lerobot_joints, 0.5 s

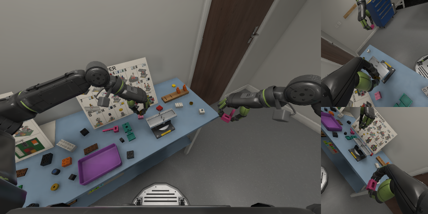R joints 52 85 -46 124 97 -60 -12, 386 -282 1016, 1 0 -100, 66 75 0, 27, tips 14 26 124, 23 68 125, 6 69 125, -10 43 56, -22 41 51. L joints 78 48 -73 113 95 -65 -16, 418 89 1007, 0 0 -100, -20 98 0, 3, tips 15 -37 124, 23 -55 125, 7 -57 125, -10 -42 59, -21 -41 54. Torso joints 436. Base. Head 0 49. Camera 100 -1 1402, 66 0 -75, 0 -100 0
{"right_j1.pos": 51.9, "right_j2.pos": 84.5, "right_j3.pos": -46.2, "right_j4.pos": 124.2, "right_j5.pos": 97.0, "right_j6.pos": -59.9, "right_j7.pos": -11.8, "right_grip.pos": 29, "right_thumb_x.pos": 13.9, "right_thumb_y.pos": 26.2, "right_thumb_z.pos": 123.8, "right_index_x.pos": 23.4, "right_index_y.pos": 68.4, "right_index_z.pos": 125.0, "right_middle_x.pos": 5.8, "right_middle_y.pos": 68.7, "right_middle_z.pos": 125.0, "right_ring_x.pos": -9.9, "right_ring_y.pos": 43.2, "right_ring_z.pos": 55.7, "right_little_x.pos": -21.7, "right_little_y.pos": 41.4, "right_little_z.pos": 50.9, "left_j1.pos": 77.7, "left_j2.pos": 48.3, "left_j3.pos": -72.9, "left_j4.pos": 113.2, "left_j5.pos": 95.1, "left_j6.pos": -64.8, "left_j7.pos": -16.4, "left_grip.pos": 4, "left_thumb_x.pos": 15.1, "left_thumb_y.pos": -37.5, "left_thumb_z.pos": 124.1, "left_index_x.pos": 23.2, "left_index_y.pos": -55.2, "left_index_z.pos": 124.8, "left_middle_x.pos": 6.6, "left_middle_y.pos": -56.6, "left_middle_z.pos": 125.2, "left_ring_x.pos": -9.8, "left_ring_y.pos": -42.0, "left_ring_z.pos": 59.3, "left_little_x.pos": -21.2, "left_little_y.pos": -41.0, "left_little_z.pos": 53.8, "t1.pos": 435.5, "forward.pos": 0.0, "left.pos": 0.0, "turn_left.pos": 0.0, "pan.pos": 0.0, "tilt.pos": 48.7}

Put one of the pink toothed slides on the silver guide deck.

{"right_j1.pos": 51.9, "right_j2.pos": 84.6, "right_j3.pos": -46.1, "right_j4.pos": 124.4, "right_j5.pos": 97.1, "right_j6.pos": -59.9, "right_j7.pos": -11.6, "right_grip.pos": 13, "right_thumb_x.pos": 16.6, "right_thumb_y.pos": 52.1, "right_thumb_z.pos": 114.8, "right_index_x.pos": 22.4, "right_index_y.pos": 54.1, "right_index_z.pos": 121.1, "right_middle_x.pos": 5.4, "right_middle_y.pos": 55.1, "right_middle_z.pos": 120.0, "right_ring_x.pos": -10.1, "right_ring_y.pos": 43.5, "right_ring_z.pos": 55.5, "right_little_x.pos": -21.1, "right_little_y.pos": 40.6, "right_little_z.pos": 51.7, "left_j1.pos": 76.3, "left_j2.pos": 29.0, "left_j3.pos": -74.8, "left_j4.pos": 95.5, "left_j5.pos": 95.3, "left_j6.pos": -66.2, "left_j7.pos": -28.8, "left_grip.pos": 0, "left_thumb_x.pos": 16.1, "left_thumb_y.pos": -50.0, "left_thumb_z.pos": 120.1, "left_index_x.pos": 22.2, "left_index_y.pos": -49.7, "left_index_z.pos": 122.9, "left_middle_x.pos": 5.5, "left_middle_y.pos": -50.1, "left_middle_z.pos": 122.2, "left_ring_x.pos": -9.8, "left_ring_y.pos": -42.8, "left_ring_z.pos": 56.7, "left_little_x.pos": -21.3, "left_little_y.pos": -41.5, "left_little_z.pos": 51.3, "t1.pos": 435.4, "forward.pos": -0.1, "left.pos": 0.0, "turn_left.pos": 0.0, "pan.pos": -0.1, "tilt.pos": 48.7}
